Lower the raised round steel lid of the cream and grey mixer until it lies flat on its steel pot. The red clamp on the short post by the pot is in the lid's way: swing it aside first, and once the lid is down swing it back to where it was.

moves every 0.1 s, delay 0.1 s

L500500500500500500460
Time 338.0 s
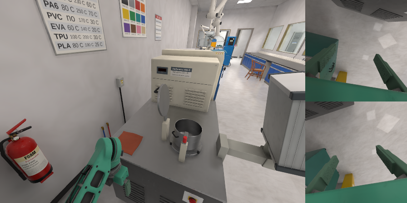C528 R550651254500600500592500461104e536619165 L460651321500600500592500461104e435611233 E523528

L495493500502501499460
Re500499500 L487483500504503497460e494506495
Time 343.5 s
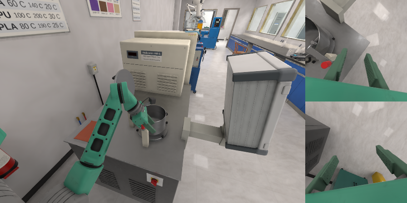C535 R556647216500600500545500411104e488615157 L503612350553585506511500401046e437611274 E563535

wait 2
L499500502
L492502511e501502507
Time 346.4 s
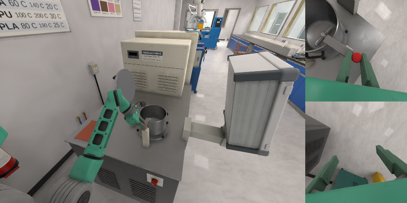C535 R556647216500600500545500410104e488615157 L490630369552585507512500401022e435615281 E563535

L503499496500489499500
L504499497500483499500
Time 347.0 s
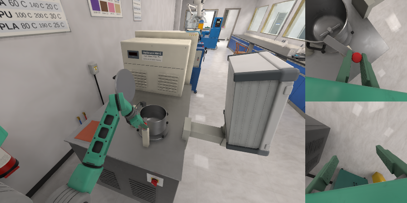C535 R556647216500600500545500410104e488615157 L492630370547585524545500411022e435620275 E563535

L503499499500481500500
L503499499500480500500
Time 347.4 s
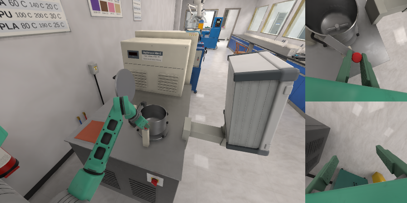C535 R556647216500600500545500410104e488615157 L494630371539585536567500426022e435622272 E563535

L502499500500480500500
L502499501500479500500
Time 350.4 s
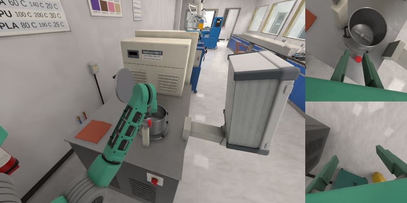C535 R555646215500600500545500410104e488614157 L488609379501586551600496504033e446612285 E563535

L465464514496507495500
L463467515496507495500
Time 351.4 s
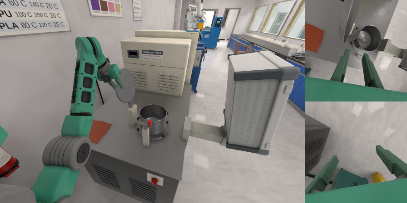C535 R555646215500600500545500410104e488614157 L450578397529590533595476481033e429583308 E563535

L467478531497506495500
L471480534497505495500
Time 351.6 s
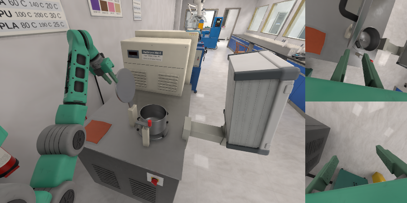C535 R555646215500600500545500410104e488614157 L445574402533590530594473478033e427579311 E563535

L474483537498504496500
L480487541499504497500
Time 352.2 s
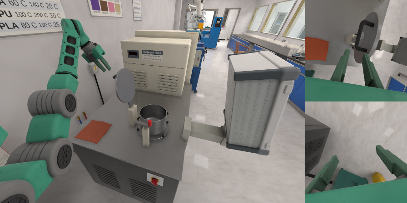C535 R555646215500600500545500410104e488614157 L433565426541588522589465472033e419555331 E563535

L503503511
hold
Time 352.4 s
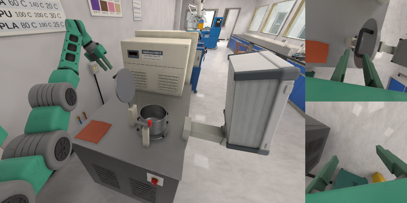C535 R555646215500600500545500410104e488614157 L433566429541588522589465472033e419554332 E563535

hold
hold
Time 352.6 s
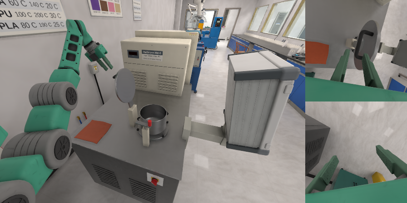C535 R555646215500600500545500410104e488614157 L434566430541588523590466472033e419554332 E563535

hold
L507508503
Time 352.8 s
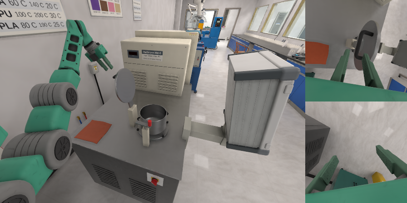C535 R555646215500600500545500410104e488614157 L434566430541588523590466472033e419555332 E563535

L512515506
L516522508
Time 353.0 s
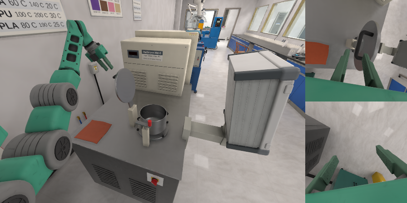C535 R555646215500600500545500410104e488614157 L435568431541588523590466472033e420557333 E563535

L515521508
L512521507
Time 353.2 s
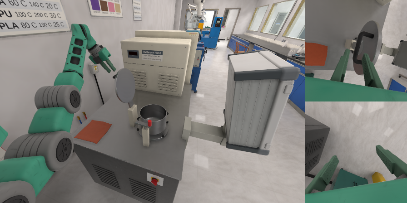C535 R556646215500600500545500410104e488614157 L439572432541588523590466472033e421560334 E563535

L510518506
L508515504
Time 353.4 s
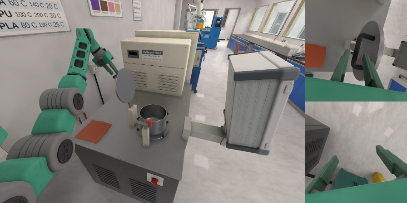C535 R555646215500600500545500410104e488614157 L441577434541588523590466472033e423562334 E563535

L506510503
L503507502
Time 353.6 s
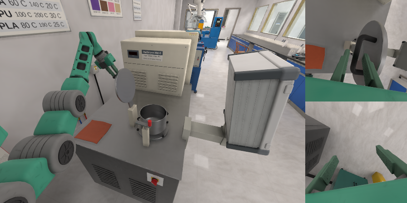C535 R555646215500600500545500410104e488614157 L442579434541588523590466472033e423563334 E563535

L501503501
hold
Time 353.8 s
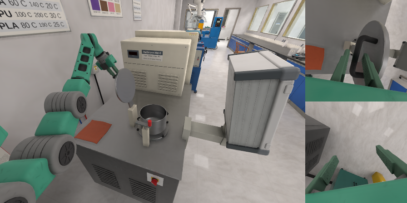C535 R555646215500600500545500410104e488614157 L443581435541588523590466472033e423564334 E563535

hold
hold
hold
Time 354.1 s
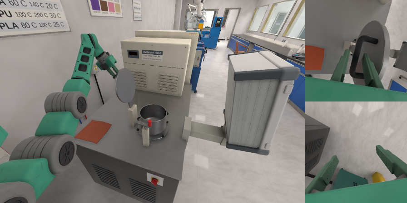C535 R555646215500600500545500410104e488614157 L443580435541588523590466472033e423564334 E563535

L499500500
hold
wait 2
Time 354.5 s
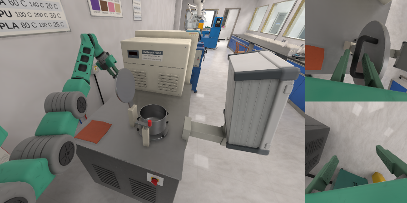C535 R555646215500600500545500410104e488614157 L443580435541588523590466472033e423564335 E563535

L500500500500500500467
hold
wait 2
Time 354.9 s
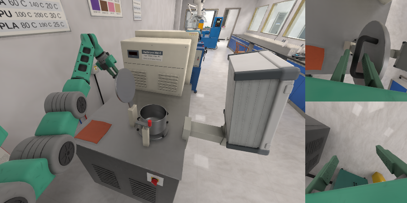C535 R555646215500600500545500410104e488614157 L443580435541588523590466472029e423564334 E563535

hold
hold
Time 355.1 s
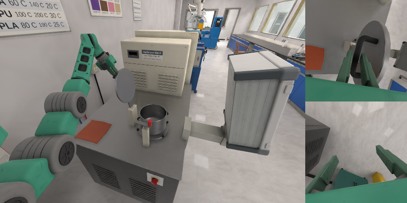C535 R555646215500600500545500410104e488614157 L443580435541588523590466472017e423564334 E563535

hold
hold
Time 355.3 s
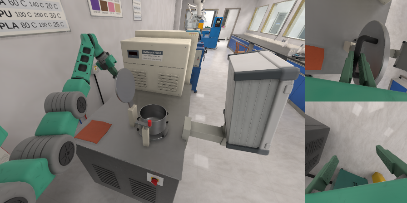C535 R555646215500600500545500410104e488614157 L443580435541588523590466472015e423564334 E563535

L501499499
L508497497
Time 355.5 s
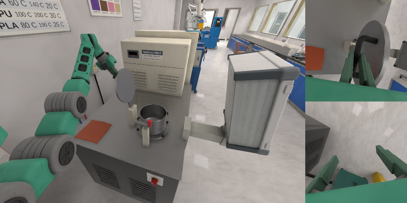C535 R555646215500600500545500410104e488614157 L443580435541588523589466471014e423564335 E563535

L519494494500498502500
L533491489500498503500
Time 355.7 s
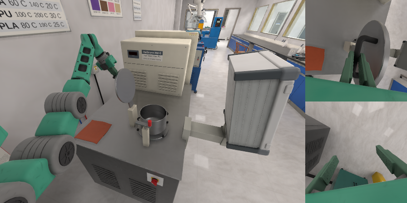C535 R555646216500600500545500410104e488614157 L444580435540588523590467470014e425565334 E563535

L543490486500498502500
L549494485501498502500
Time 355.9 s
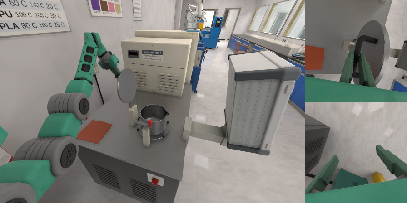C535 R555646215500600500545500410104e488614157 L450578432537590524591470470014e429566333 E563535

L552498484501498503500
L554503484501498503500
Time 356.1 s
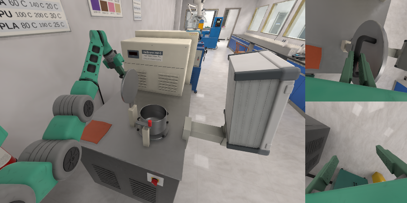C535 R555646215500600500545500410104e488614157 L457577430536590525591472470014e431567333 E563535

L554507484501498503500
L553512484501498503500
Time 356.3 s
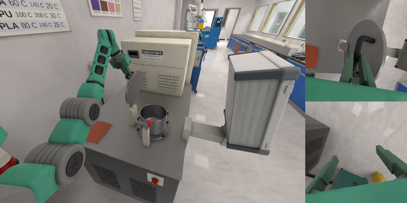C535 R555646215500600500545500410104e488614157 L466577427533591525592475469014e437569331 E563535

L552517485501498503500
L550521486501498503500
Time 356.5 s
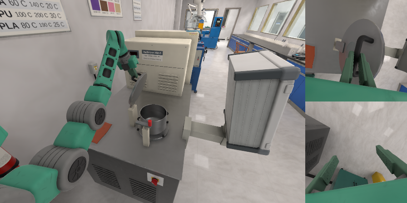C535 R555646215500600500545500410104e488614157 L479580423529592527593479469014e445574329 E563535

L548525487501498503500
L546529488501498503500
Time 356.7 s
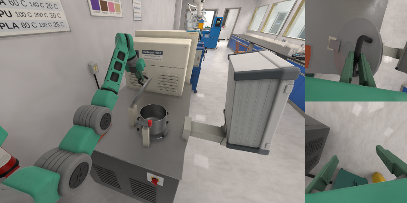C535 R555646215500600500545500410104e488614157 L488584420527592527594482469014e450578327 E563535

L543533489501498503500
L540536490501498504500
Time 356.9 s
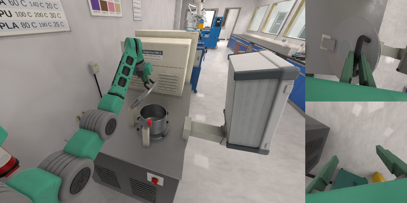C535 R555646215500600500545500410104e488614157 L495588418525593528594484469014e453580326 E563535

L536539491502498504500
L533542493502498504500
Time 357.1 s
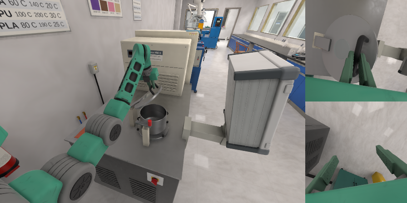C535 R555646215500600500545500410104e488614157 L502594416522593529594487469014e457584323 E563535

L529544494502498504500
L524545496502499504500
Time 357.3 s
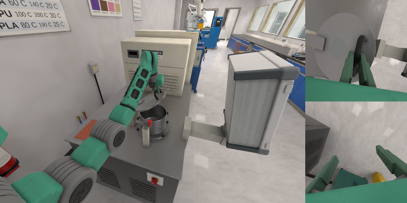C535 R555646215500600500545500410104e488614157 L509602414519594530595490469014e460589321 E563535

L520545497501499504500
L515542498501498503500
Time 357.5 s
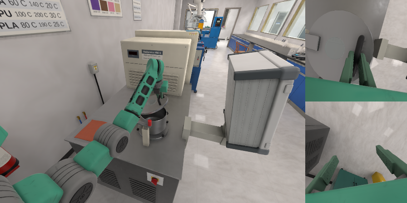C535 R555646215500600500545500410104e488614157 L515613412516594531595495469014e464595318 E563535

L510537500501499503500e504514492
L507531501502499502500e502511494
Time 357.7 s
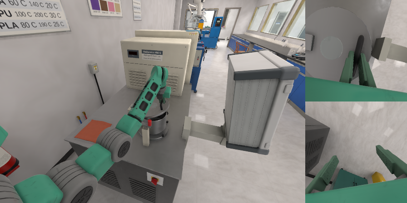C535 R555646215500600500545500410104e488614157 L518620411513594531595497469014e464597317 E563535

L504527502501499502500e501510495
L502521502501499501500e500509497
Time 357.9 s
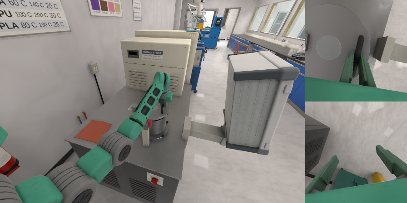C535 R555646215500600500545500411104e488614157 L520628410511594532595499469014e465600315 E563535

L501516503e499507498
L500508503e499503500
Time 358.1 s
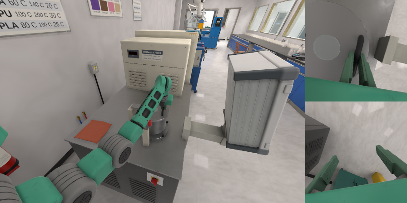C535 R556646215500600500545500410104e488614157 L520631410510594532595500469014e465601314 E563535

Le499502500
hold
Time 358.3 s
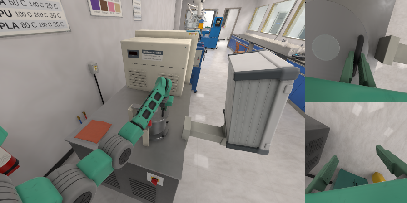C535 R555646215500600500545500410104e488614157 L521632410511594532595500469014e465601314 E563535

hold
L498504503501499500529
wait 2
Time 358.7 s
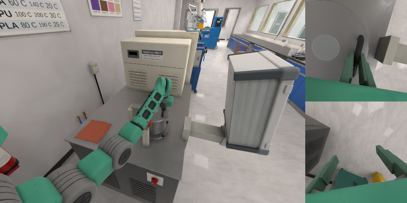C535 R556646215500600500545500410104e488614157 L521632410511594532595500469014e465602314 E563535

hold
L500502501
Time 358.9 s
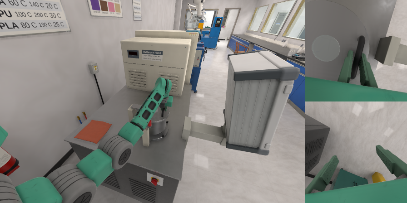C535 R555646215500600500545500410104e488614157 L520633411510594533595500470026e465602314 E563535

hold
hold
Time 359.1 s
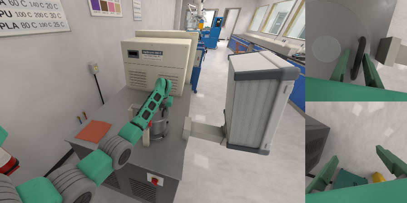C535 R555646215500600500545500410104e488614157 L520633411510594533595500470039e465602314 E563535

hold
L499493499
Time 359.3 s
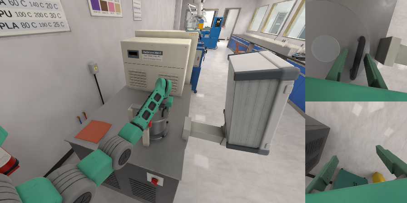C535 R555646215500600500545500410104e488614157 L520633411510594533595500470043e465602314 E563535

L498480497
L495467492501498500500
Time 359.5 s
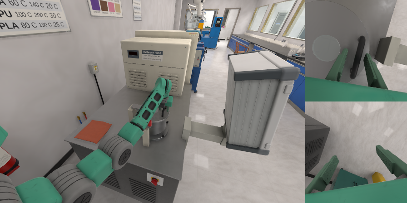C535 R555646215500600500545500410104e488614157 L520630410510594533595500470043e465601314 E563535

L489460484502495500500
L482463475504491500500
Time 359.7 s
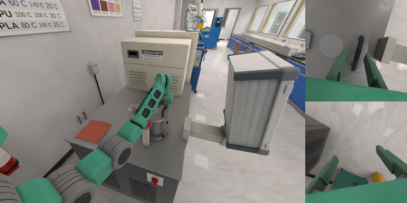C535 R556646215500600500545500410104e488614157 L519624408510593534596500472043e465601313 E563535

L476468467506488499500
L471477461507487500500
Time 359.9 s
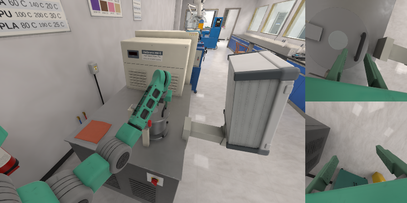C535 R556646215500600500545500410104e488614157 L515616403508592538598500478043e464602311 E563535

L469484458507486500500
L469494458506486500500
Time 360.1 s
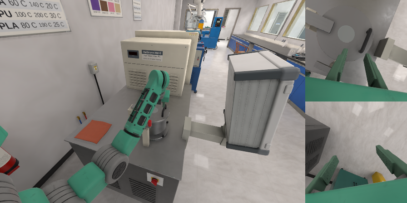C535 R555646215500600500545500410104e488614157 L507611393504589545599501490043e460610301 E563535

L469504458506487500500
L472516463505489500500e479528463
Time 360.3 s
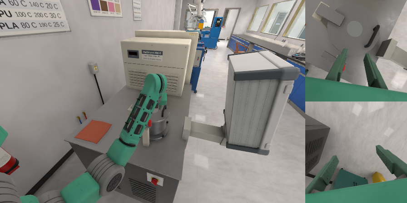C535 R555646215500600500545500410104e488614157 L501611384500587550600500499043e457615294 E563535

L479528473504491500500e480525466
L488534485502494500500e484521474
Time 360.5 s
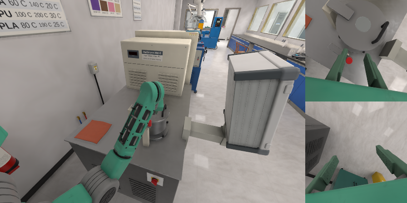C535 R555646215500600500545500410104e488614157 L497616378498585552600500505043e452621287 E563535

L494534493
L497528497
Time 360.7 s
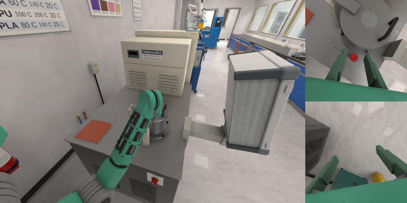C535 R555646215500600500545500410104e488613157 L495621377497585553600499507043e451622285 E563535

L499521499
L500515500
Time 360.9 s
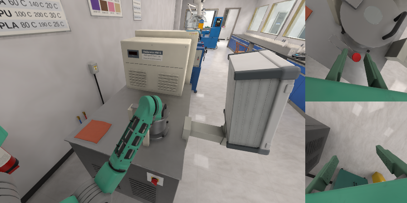C535 R555645215500600500545500410104e488613157 L495627376496585553600500508043e448626282 E563535

hold
hold
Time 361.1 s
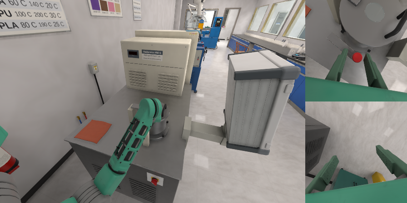C535 R555645215500600500545500410104e488613157 L495629376496585553600500508043e448627281 E563535

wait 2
L500500500500500500460
L500500500500499500460
L500500500500500500460
